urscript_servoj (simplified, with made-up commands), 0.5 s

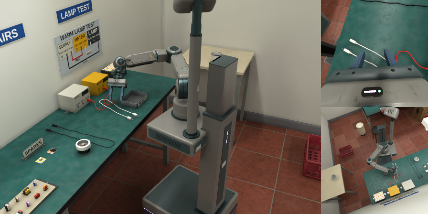R joints 50 83 90 110 131 -70 -66, 473 142 87, -30 54 -79, 87 49 0, 56. Torso joints 476. Base. Camera -768 1281 1008, 53 -68 -51, -79 -61 -1
servoj([0.8667, 1.4532, 1.5770, 1.9193, 2.2809, -1.2190, -1.1546])
rq_move(125)
set_torso([0.476])
set_base([0.000, 0.000, 0.0000])

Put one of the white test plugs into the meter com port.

servoj([0.8176, 1.4762, 1.5935, 1.9152, 2.3128, -1.4385, -1.4180])
set_base([0.000, 0.000, 0.0002])
